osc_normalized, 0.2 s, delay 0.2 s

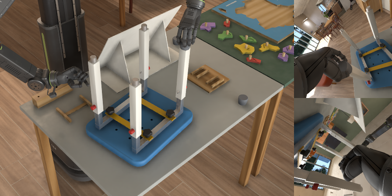R 413 -230 179, 99 14 -3, -12 96 27, 0, tips 18 37 67, 15 40 105, 5 37 63, -8 34 56, -18 33 50. L 651 41 379, 1 -2 -100, -42 91 -2, 29, tips 10 -20 104, 24 -59 105, 0 -65 106, -12 -57 102, -23 -57 92. Base. Camera 1479 -907 1203, -55 51 -66, 68 74 1

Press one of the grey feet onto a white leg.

[0.000, 0.000, 0.000, 0.000, 0.000, 0.000, 1.00, 0.000, 0.000, 0.000, 0.000, 0.000, 0.000, 0.000, 0.000, 0.000, 0.000, 0.000, 0.000, 0.000, 0.000, 0.000, 0.000, 0.000, 0.000, 0.000, 0.000, 0.000, 0.61, -0.044, 0.196, 0.137, 0.026, -0.116, 0.051, -0.018, -0.096, 0.036, -0.011, -0.043, 0.016, 0.000, 0.000, 0.000, 0.000, 0.000, 0.000]
